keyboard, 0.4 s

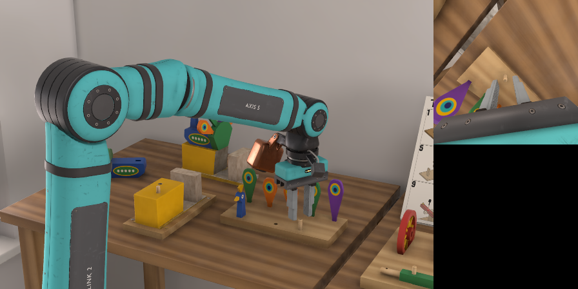R 175 682 1457, -1 100 0, -87 0 -50, 30. Base. Camera 745, -1 34 94, 100 1 0

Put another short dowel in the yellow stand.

> f10
